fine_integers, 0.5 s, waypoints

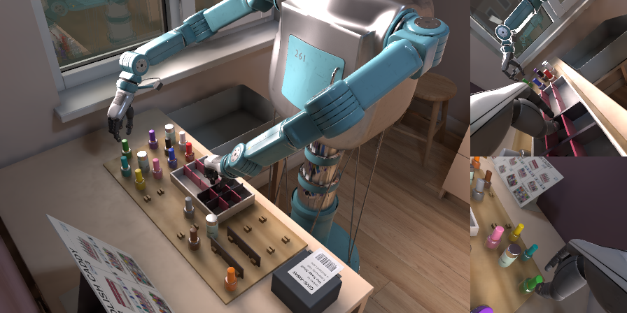R 537 -369 105, 5 2 -100, 92 39 5, 17, tips 15 24 125, 15 69 126, 7 43 74. L 415 -53 58, 1 -14 -99, -13 98 -14, 3, tips 15 -34 125, 16 -60 126, 7 -44 65. Base. Camera 947 677 922, -49 -59 -64, -78 63 1
53655,-36904,10542,17223,25888,609,1663,1467,2432,12475,1478,6882,12600,661,4308,7403,41518,-5293,5829,2032,-31250,2167,310,1487,-3398,12494,1559,-6006,12591,665,-4409,6485,0,0,0

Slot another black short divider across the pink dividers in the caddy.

53675,-36897,10526,17223,25887,608,1633,1478,2424,12477,1497,6795,12602,656,4319,7426,42634,-1831,8733,6195,-30847,2048,776,1543,-3022,12492,1535,-6247,12501,619,-4343,7270,-10,8,0
